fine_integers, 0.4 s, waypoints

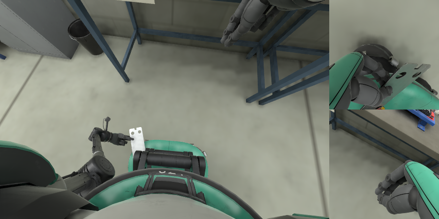R 472 -124 851, -6 19 -98, 98 -17 -9, 0, tips 15 43 123, 24 51 126, 5 50 125, -10 42 60, -22 41 55. L 220 255 292, -11 -97 -23, 3 -23 97, 0, tips 16 -39 124, 23 -52 124, 9 -52 125, -10 -43 56, -22 -42 51. Base. Head 5 52. Camera 221 7 1065, 28 5 -96, 8 -100 -3
47230,-12355,85140,-22627,-18965,-1113,0,1455,4329,12289,2384,5120,12552,522,5034,12492,-995,4165,6004,-2185,4055,5469,21981,25523,29231,18026,-551,-1198,0,1626,-3859,12380,2335,-5247,12449,851,-5184,12489,-1022,-4339,5554,-2190,-4169,5076,0,0,0,879,9061

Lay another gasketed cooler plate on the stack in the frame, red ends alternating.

47232,-12344,85160,-22630,-18967,-1121,0,1384,4454,12254,2323,4997,12455,552,4922,12431,-1000,4161,6000,-2151,4058,5483,22847,28119,30603,19434,34,-1757,0,1740,-6069,11416,2205,-4723,12236,453,-3784,11689,-1037,-4370,5532,-2112,-4077,5155,-18,-1,0,874,9057
